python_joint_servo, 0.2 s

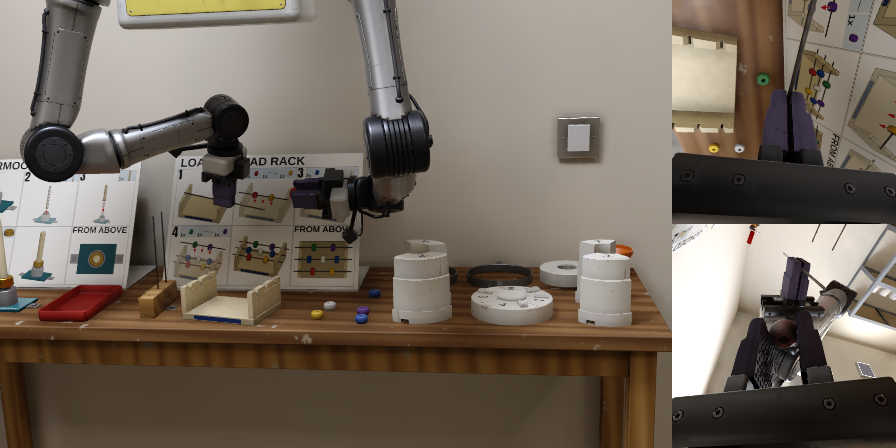R joints -23 10 -9 96 99 -80 41, 222 -70 1070, 1 100 0, -86 0 -50, 23. L joints -11 18 -55 123 -13 -102 -48, 205 80 1063, 21 14 -97, 96 -21 18, 2. Torso joints 697. Base. Camera -1476 -435 1379, 96 17 -21, 16 -99 -4
right.servo_j([-0.395, 0.174, -0.161, 1.671, 1.731, -1.390, 0.721])
right.gripper.move(0.023)
left.servo_j([-0.185, 0.318, -0.953, 2.145, -0.233, -1.779, -0.831])
left.gripper.move(0.002)
torso.move(0.697)
base.move(0.000, 0.000, 0.000)

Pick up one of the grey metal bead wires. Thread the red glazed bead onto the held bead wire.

right.servo_j([-0.395, 0.175, -0.161, 1.672, 1.730, -1.389, 0.723])
right.gripper.move(0.017)
left.servo_j([-0.181, 0.228, -0.813, 2.129, -0.044, -1.835, -0.799])
left.gripper.move(0.000)
